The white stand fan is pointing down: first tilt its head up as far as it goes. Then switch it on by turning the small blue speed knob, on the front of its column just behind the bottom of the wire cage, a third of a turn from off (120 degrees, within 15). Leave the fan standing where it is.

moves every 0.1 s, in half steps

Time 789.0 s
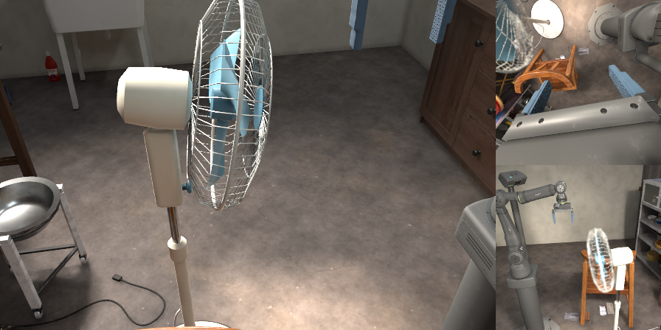C538 R550567404500600500598500518110

R500500500500500500460
R494514507503496501460
R485538515509490505460
R478562525514482507500
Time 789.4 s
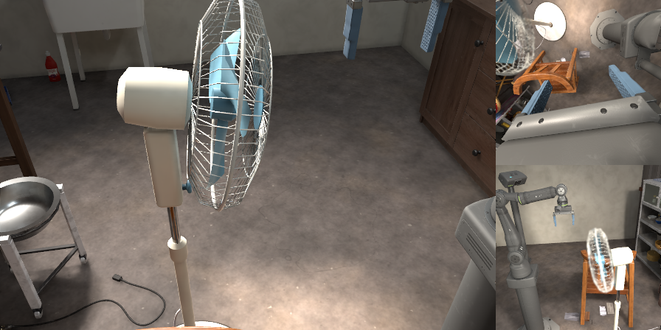C538 R548573407498600504597501523105

R474578534519476507500
R470588540523474507460
R472590541524470509474
R473590543523466512500
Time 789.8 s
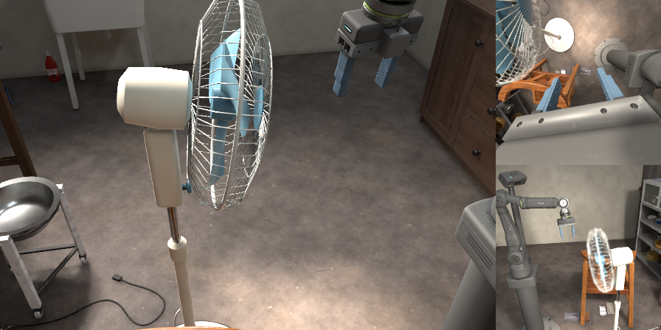C538 R541592415489598519590501544070

R471588544522466514500
R470590546521462517500
R470586546518460520500
R470582546515458524500
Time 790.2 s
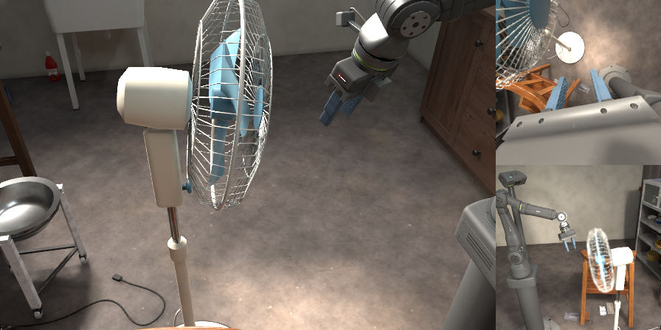C538 R535612425470591527573504568046

R470580544512456527500
R471572542510458533500
R472562539508458538500
R472550535508462542500
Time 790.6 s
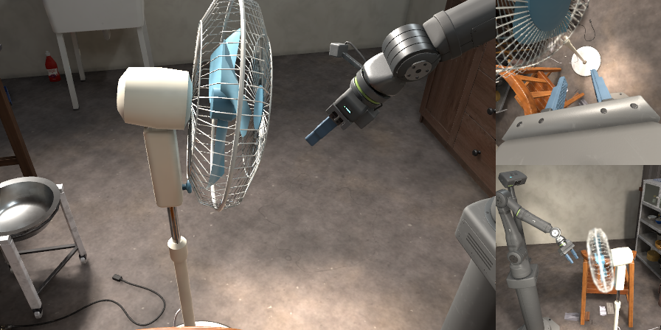C538 R528627434440578519545513588046

R471540533509466544500
R474530529511468543500
R475520533512472547500
R477512532513478549500
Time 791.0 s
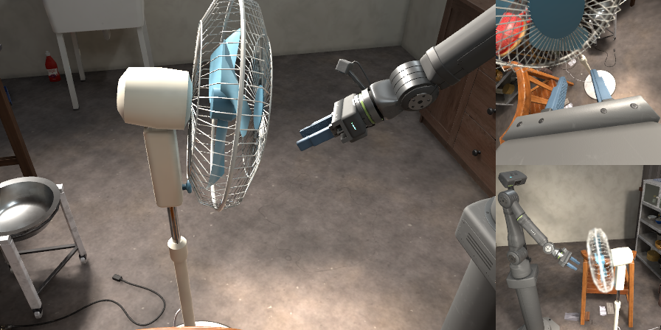C538 R522633441415552508519516597046

R479508531515480548500
R480506529518480549500
R480504524518480549500
R485504520515482544500
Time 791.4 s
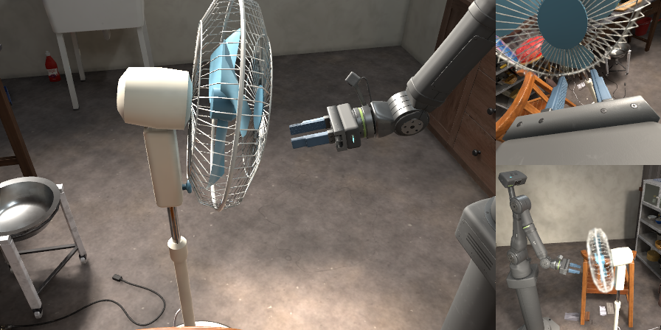C538 R518634446402518498499507600046

R491504515513486538500
R495502509508490527500
R496500506506492517500
R499500503502496510500
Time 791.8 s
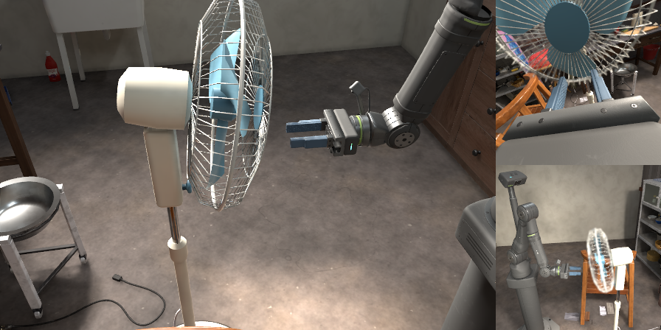C538 R517635448400501491491500600046

hold
hold
R496498500
R475494498500498500500
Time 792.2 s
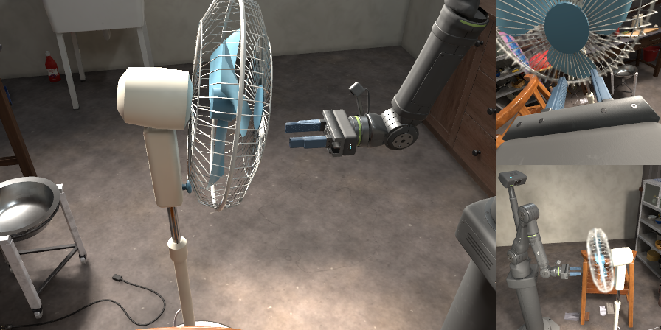C538 R517635448400500491491500600046

R451488493
R430484490
R421482490
R439486492502498499500
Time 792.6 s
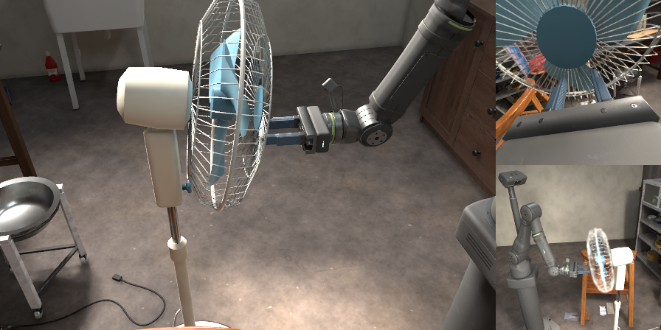C538 R501631446401500490490500599046

R471490498
R491484500
R502476499
R504470500500500496500
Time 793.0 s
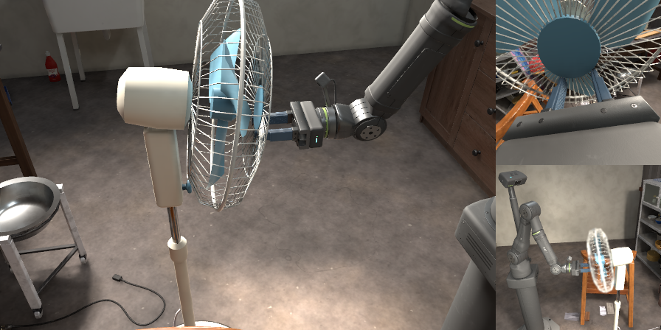C538 R499629446401502489489500599047

R503460501499500494500
R503446501501500497500
R501438502500500500500
R498438501500500500500
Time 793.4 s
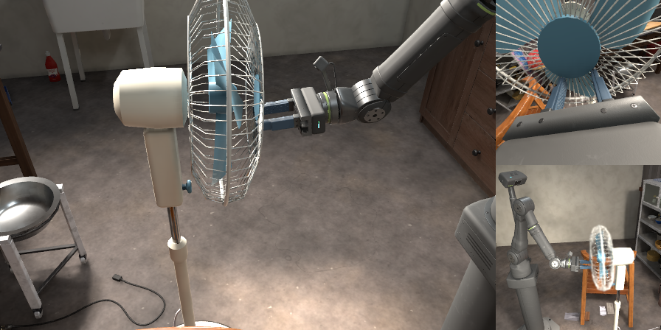C538 R500621446401511489489500599047

R496444502500502500500
R496452500500502500500
R496442500501500502500
R496446500500500500500
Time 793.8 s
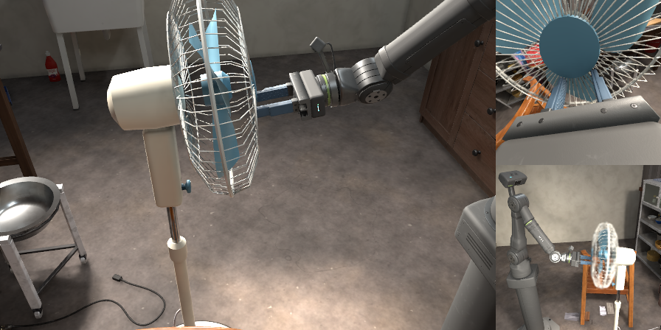C538 R499614446402517490490500599047

R494448501500500500500
R496458500
R496472500501500502500
R500482500
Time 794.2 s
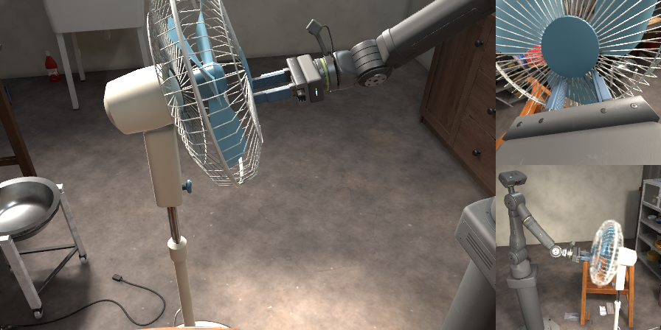C538 R498608446403520490489500599048

hold
hold
hold
R514500502504500509500
R530518504508498514500
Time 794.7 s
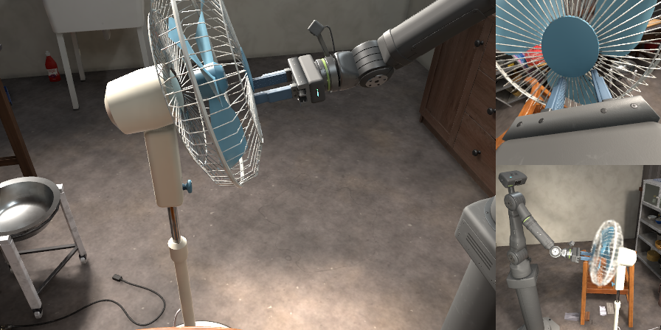C538 R499608446402517490489497599047

R546552504515496515500
R548586505521494513500
R539598504526492515500
R529600502527492516500
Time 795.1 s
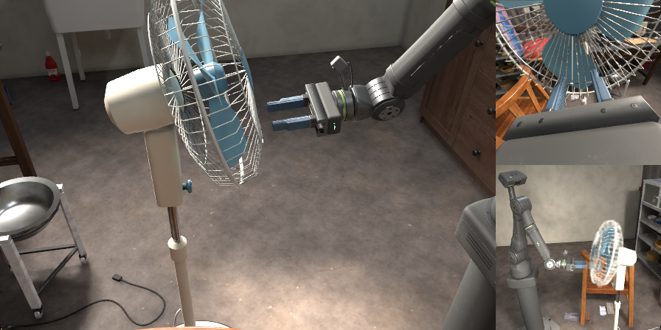C538 R508626447401508487485479597046

R523598503527492516500
R523598503527492516500
R518594501530492517500
R509590500530492517500
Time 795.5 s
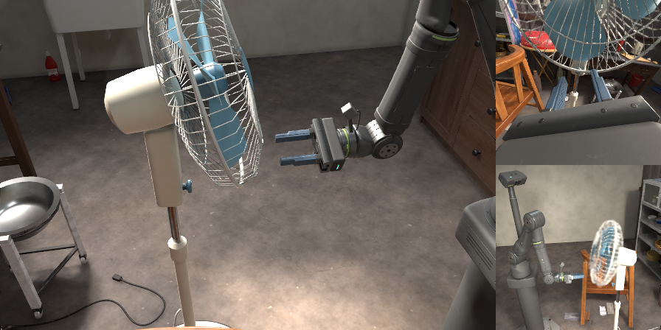C538 R513647448402499482484456589046

R497578497530490517500
R483568497530490517500
R463560495530492517500
R442552493530492517500
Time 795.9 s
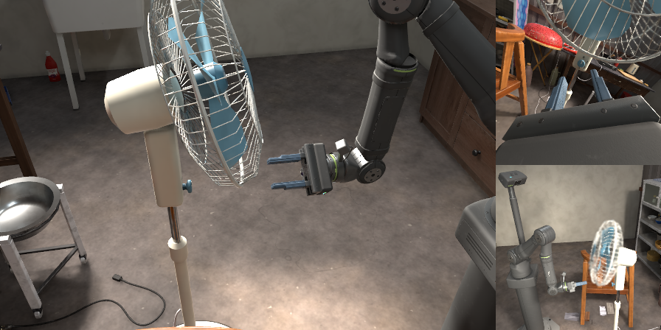C538 R507661447404490474486436576046

R423534491529492516500
R407522489529492516500
R400510488527492516500
R401506490524494515500
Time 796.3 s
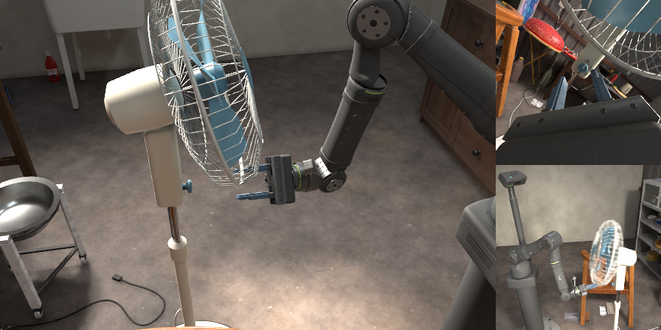C538 R487665444407484465491420559046

R417502491520494511500
R436502494517496508500
R454498496511498506500
R472500497505500502500
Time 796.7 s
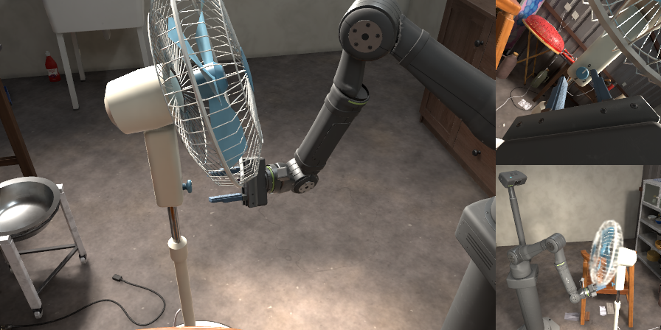C538 R474666443410483461495414550046

R488500499503500501500
R496500500
hold
hold
hold
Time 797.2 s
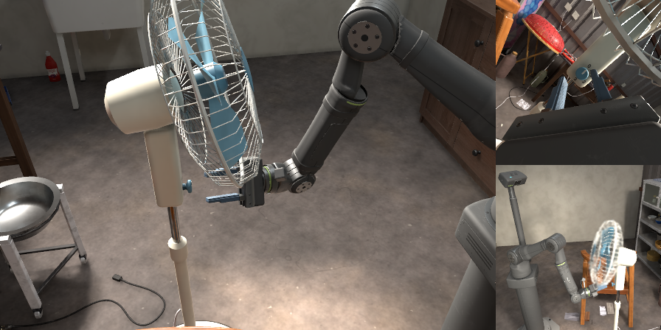C538 R473666443410483461495413549046

R472496497
R445492494
R444492492
R461494496499502498460
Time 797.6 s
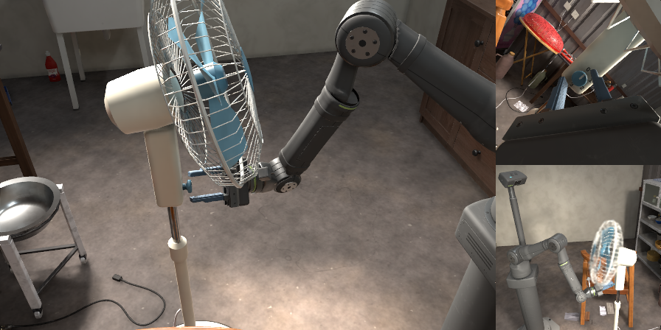C538 R463664442410483461495413550046

R479496498499502498460
R493498499500500500460
R500500500500500500460
R501500502500500500490
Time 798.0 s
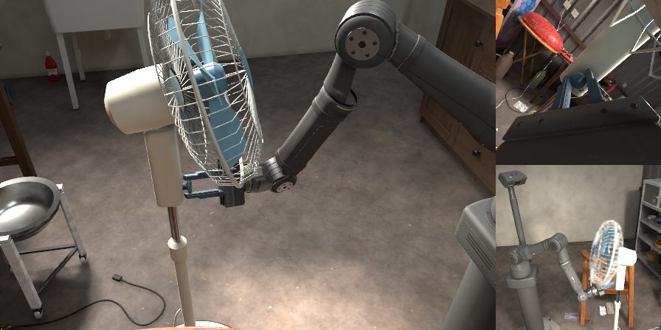C538 R462664441409483461495413550030

R500500500500500500490
R501500502498500501490
R501500502487500499500
R501498502475500498500
R501498502461500496500
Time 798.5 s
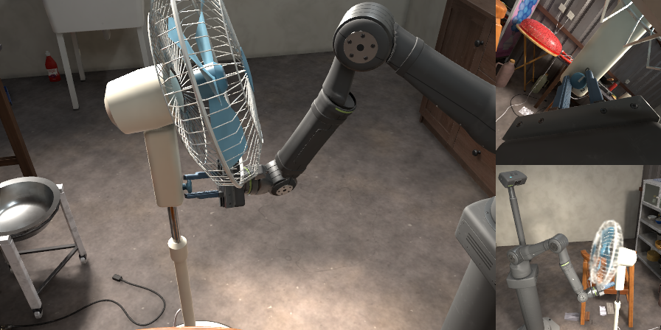C538 R462664442409479464493421561030

R501498502450500496500
R501498502446500496500
R501500502446502496500
R501500502446502496500
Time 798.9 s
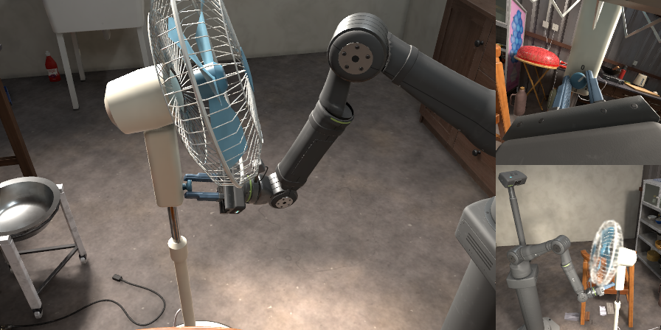C538 R462664442408470474491452587030

R501500502447500495500
R501500502447500493500
R501500502445500494500
R501500502446502496500
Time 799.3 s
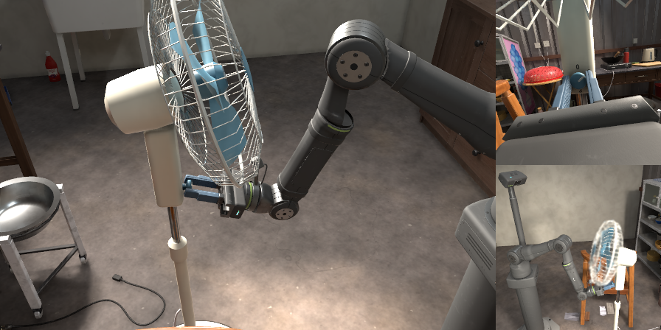C538 R461664442407466488490493599030

R501500502447502495500
R501500502447500495500
R501502502445500494500
R501502502445500494500
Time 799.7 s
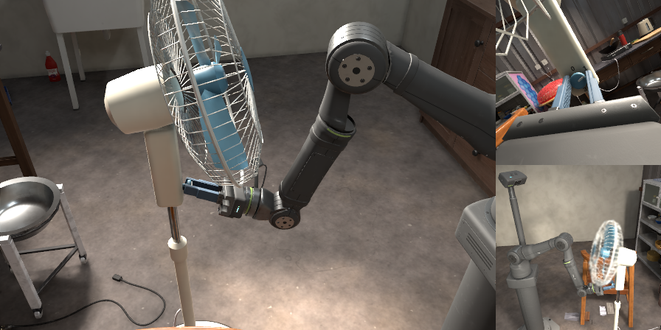C538 R461664443405468502490533594030

R501502502447500495500
R500502500447500493500
R502502499447500493500
R502502499447502495500
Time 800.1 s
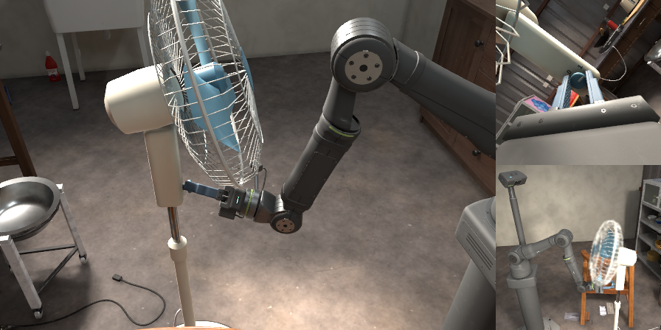C538 R461664443404475514492569572030

R502502499449502494500
R502502499458500495500
R502502499472498495500
R502502499486500498500
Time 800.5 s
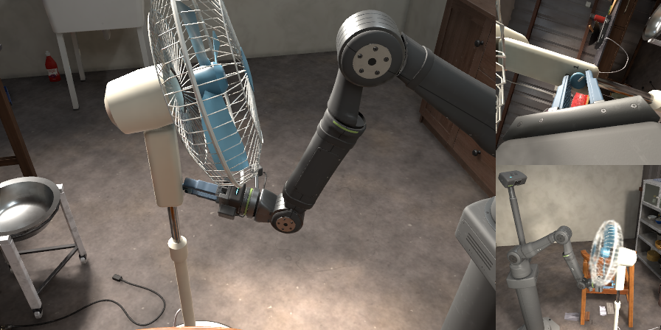C538 R461664443404483520495586550030

hold
R501500497499500498500
hold
hold
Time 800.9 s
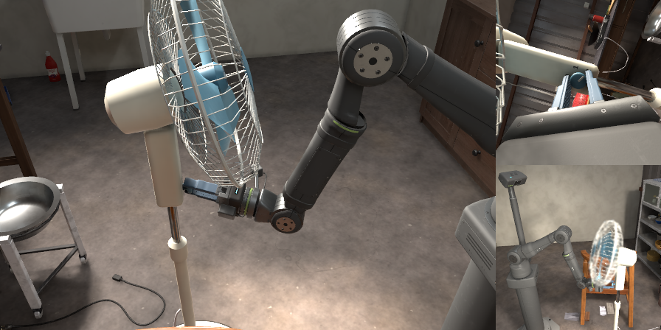C538 R461664443404483521495587549030

hold
hold
R501500497502500499516
hold
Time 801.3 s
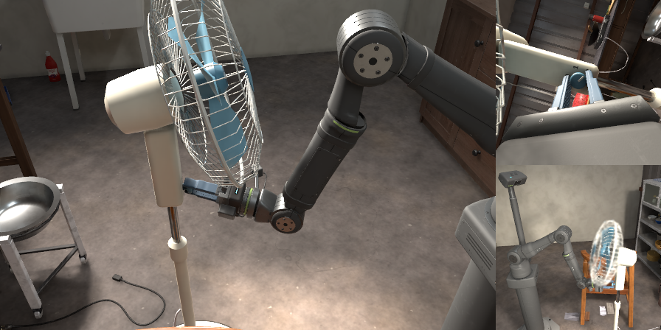C538 R461664443404483521495587549030

hold
hold
hold
hold
